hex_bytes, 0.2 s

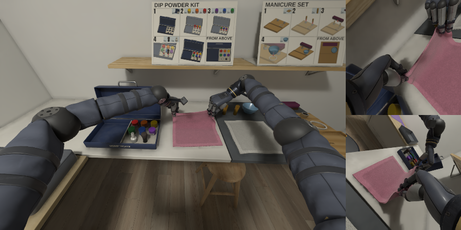R 221 395 543, -17 98 14, -95 -13 -28, 0, tips 13 41 125, 23 48 124, 7 52 127, -10 43 56, -22 42 51. L 11 395 550, 9 99 13, -37 15 -92, 0, tips 15 -40 125, 24 -49 125, 6 -51 126, -10 -43 56, -22 -42 51. Base. Head -4 36. Camera 497, 0 59 81, 100 0 0

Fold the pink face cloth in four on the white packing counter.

91083B7E37A991B7D4FFF80080080080080080080080080080080080080080080088B90A7E776291077CFFF800800800800800800800800800800800800800800800800800800800800
